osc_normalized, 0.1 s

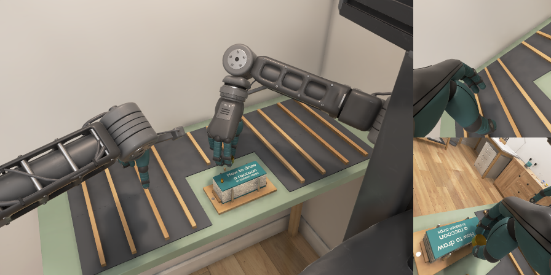R 546 -11 911, -1 1 -100, -70 71 1, 20, tips 15 29 124, 24 64 125, 6 64 126, -10 41 58. L 536 199 947, 2 1 -100, -99 -12 -2, 61, tips 15 -9 124, 24 -85 125, 6 -85 125, -10 -40 66. Base. Camera -22 193 1469, 75 -20 -63, -31 -95 -6

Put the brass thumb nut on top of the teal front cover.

[-0.033, 0.026, -0.001, 0.000, -0.003, 0.115, 0.90, 0.000, 0.000, 0.000, 0.000, 0.000, 0.000, 0.000, 0.000, 0.000, 0.000, 0.000, 0.000, 0.000, 0.000, 0.000, 0.000, 0.000, 0.000, -0.27, 0.000, 0.000, 0.000, 0.000, 0.000, 0.000, 0.000, 0.000, 0.000, 0.000, 0.000, 0.000, 0.000, 0.000, 0.000]
